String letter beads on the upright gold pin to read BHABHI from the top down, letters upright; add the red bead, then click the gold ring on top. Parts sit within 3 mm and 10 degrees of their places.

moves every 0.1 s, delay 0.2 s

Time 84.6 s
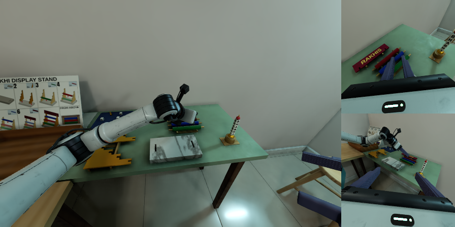C533 R569565286434533568572504569128e607598190 L514587372538562569588500452025e422572307 E514533

L448502524498487501500
L447500524497486501500
L446499522497486501500
L446499521498485501500
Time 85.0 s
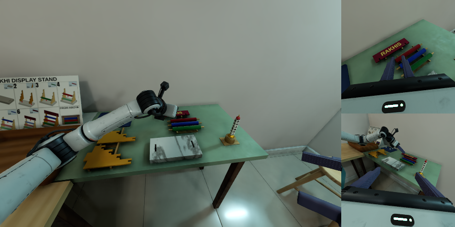C533 R569565286434533568572504569128e607598190 L491588382523565572595500470025e412571304 E514533

L445501520498484501500
L445502520498483501500
L445503518499483500500
L445504517499483500500
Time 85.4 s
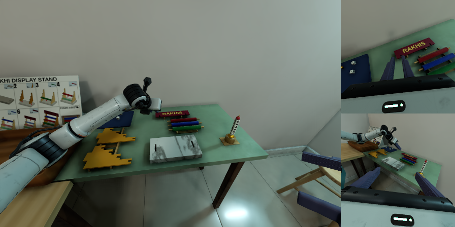C533 R569565286434533568572504569128e607598190 L467588391505568573600500493025e405568302 E514533

L444505517499482500500
L444504516499482500500
L444505515500482500500
L444506514500482500500
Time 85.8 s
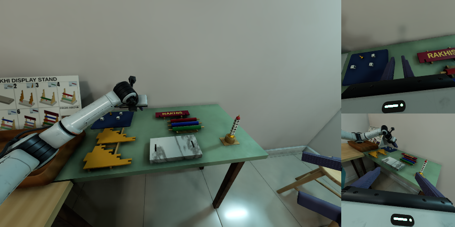C533 R569565286434533568572504569128e607598190 L446590397489569571599500516025e402568301 E514533

L444506514500481501500
L445506513500481500500e498489503
L449507512500483500500e498487503
L453505511500484500500e500487503
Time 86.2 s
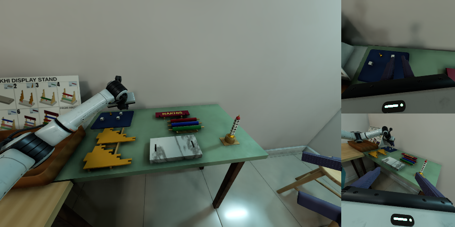C533 R569565286434533568573504569128e607598190 L418593403467570564589500546025e399565300 E514533

L464504508500488500500e501488504
L474503505500491500500e502493503
L483502503500494501500e502495502
L490502503500496501500e502494502
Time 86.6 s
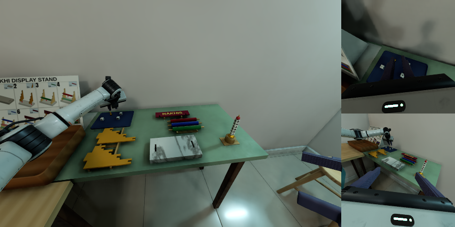C533 R569565286434533568573504569128e607598190 L402595407457570557579500561025e400561301 E514533

L492501502501497500500e500496501
L493501501500498500500e500496501
L495501501500499500500
hold
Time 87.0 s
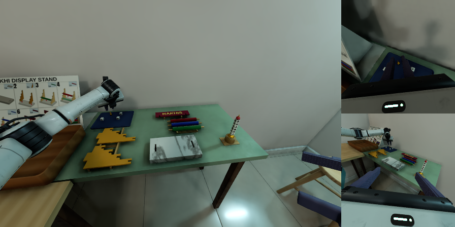C533 R569565286434533568572504569128e607598190 L397595408453569554575500566025e400558302 E514533

hold
hold
L498508503
L496516505
L497519504
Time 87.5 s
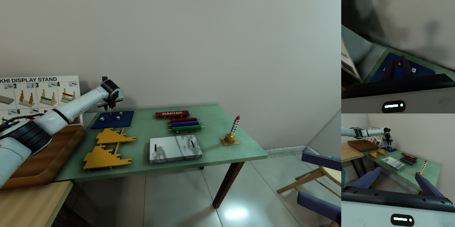C533 R569565286434533568572504569128e607598190 L397595408452569554575500566025e400558303 E514533

L499516501
L500510500
hold
hold
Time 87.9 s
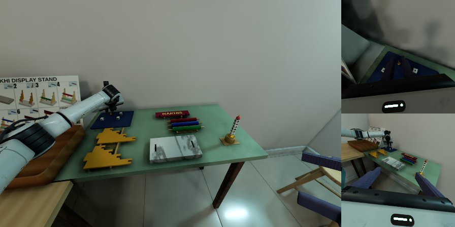C533 R569565286434533568572504569128e607598190 L395603409452569554575500566025e401561303 E514533

L500500500500500500476
hold
hold
hold
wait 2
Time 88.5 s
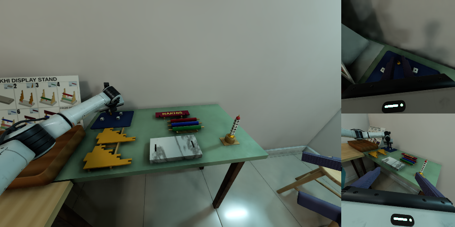C533 R569565286434533568572504569128e607598190 L395603410452569554575500566012e401561303 E514533

L500498500
L500487500
L504477499500501500500
L522475494500507500500
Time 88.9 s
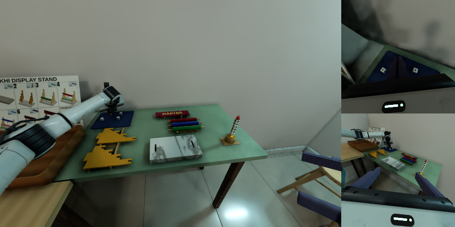C533 R569565286434533568572504569128e607598190 L396603409452569554575500566003e401560303 E514533

L541479489500514500500
L551484487500518500500
L555488487499519500500
L556491486499520500500
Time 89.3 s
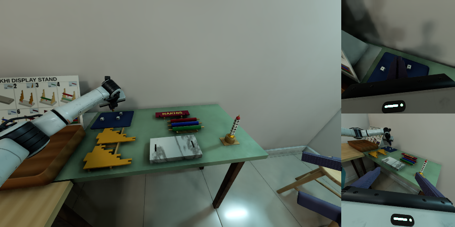C533 R569565286434533568572504569128e607598190 L408592407461569561584500555003e397558301 E514533

L557491485499520500500
L556491485500519500500
L557490485500519500500
L557490484499520499500
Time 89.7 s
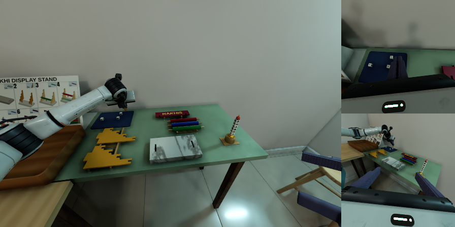C533 R569565286434533568572504569128e607598190 L432588400479569569596501528003e397558300 E514533

L556489484500520499500
L555489484500519500500
L556489483500519500500
L556488483500520500500e513495508
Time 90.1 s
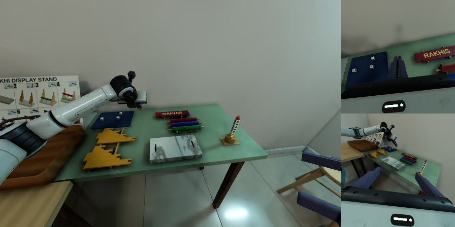C533 R569565286434533568572504569128e607598190 L457583394501569572600500499003e400558302 E514533

L556488482500520499500e513493508
L555488482499519499500
L555489481500519500500
L556489481500520500500
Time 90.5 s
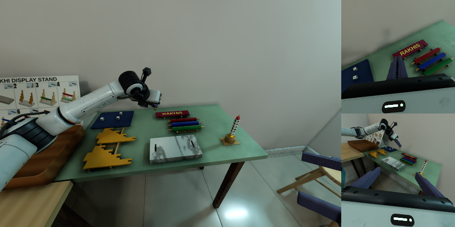C533 R569565286434533568572504569128e607598190 L478579387519569570596500474003e404556305 E514533

L556488481500520500500
L555488481500519499500
L554489480500519499500
L554488480500520500500
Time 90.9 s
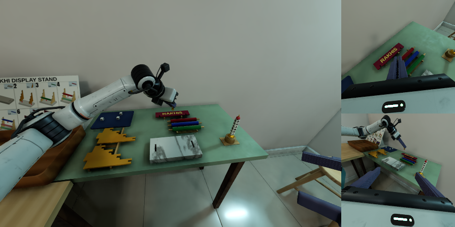C533 R569565286434533568573504569128e608598190 L503574379538570561584501446003e414555309 E514533

L555488479500520500500
L555489479500519499500
L554489479500519499500
L553489479500519500500
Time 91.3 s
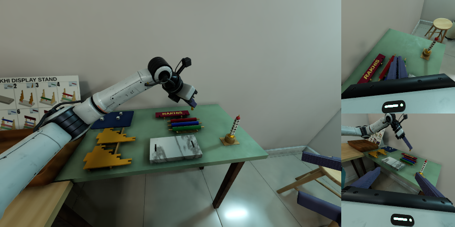C533 R569565286434533568573504569128e608598190 L530568369556570545562500422003e431551313 E514533

L552489479501519500500
L550489480501518499500
L546490482500516499500
L537492485500513500500
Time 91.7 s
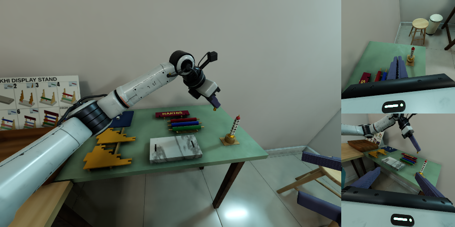C533 R569565286434533568573504569128e607598190 L554563361566570527537500407003e449547313 E514533

L527494488500510500500
L517496493501507499500
L511498496501504500500
L508498497500503500500
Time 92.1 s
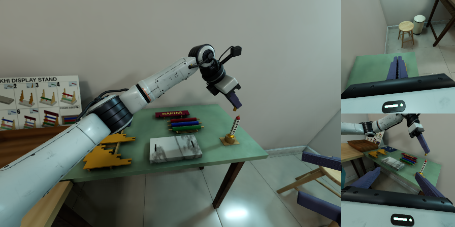C533 R569565286434533568573504569128e607598190 L567560355570570515521500402003e460543311 E514533

L507498497
L504499499500501500500
hold
hold
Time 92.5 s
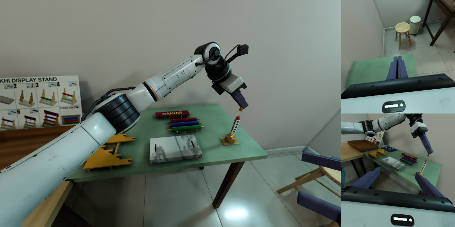C533 R569565286434533568572504569128e607598190 L572559353571569511515500401003e465541309 E514533

hold
hold
L499509500
L498516500
L499516500
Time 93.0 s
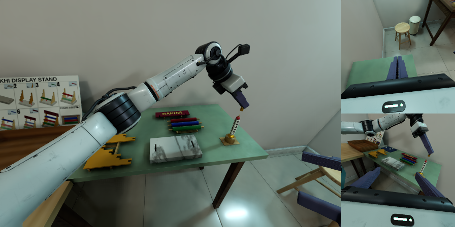C533 R569565286434533568572504569128e607598190 L572560353571569511515500401003e465541309 E514533

L500512500
L500511500
L500511500
L499513500
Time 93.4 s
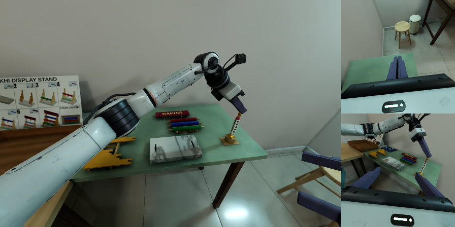C533 R569565286434533568572504569128e607598190 L572566353571569511515500401003e463546310 E514533

L500518500
L500523501
L500526500
L499527501
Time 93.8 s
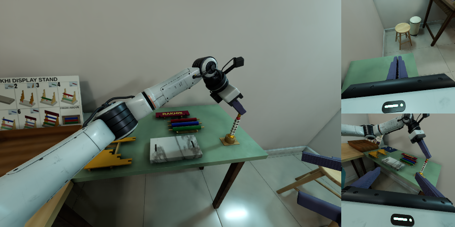C533 R569565286434532568572504569128e608598190 L572567354573567512515501401003e462548311 E514533

L499526501
L499522501
L499516501
L499510501
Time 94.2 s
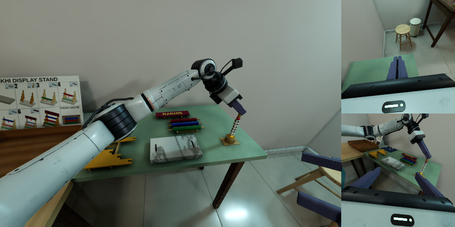C533 R569565286434532568573504569128e608598190 L572567354574566512515501401003e461548311 E514533

L499504500
L499500500
L500498500
L500497500
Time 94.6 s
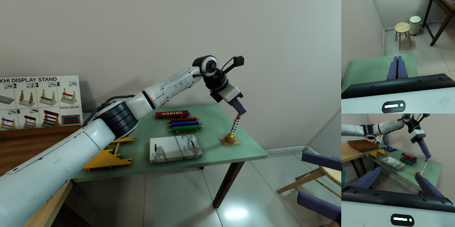C533 R569564286434533568572504569128e608598190 L572567353572569511515500401003e462546310 E514533

L500496500
hold
L499499500
hold
